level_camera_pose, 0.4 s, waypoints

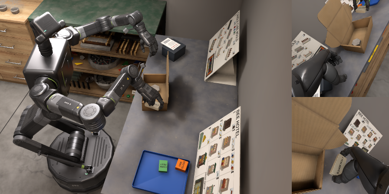R 17 1132 954, 7 100 -4, 89 -9 -46, 76, tips 15 3 124, 23 96 127, 6 93 125, -10 42 56, -22 41 51. L -11 1115 1351, 0 100 0, -75 0 67, 44, tips 15 -17 124, 21 -76 126, 4 -77 125, -12 -77 122, -28 -79 109. Base. Camera 1250, -1 75 66, 100 2 0
R504783489507600496589491454076t500500500i500500500m500500500r500500500l500500500 L497779588500600500425500567044t500500500i500500500m500500500r500500500l500500500 B500500500

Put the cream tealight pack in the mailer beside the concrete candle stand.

R506786514511599499599489489061t500509501m500490500r499500501l501499501 L497779588500600500425501567044
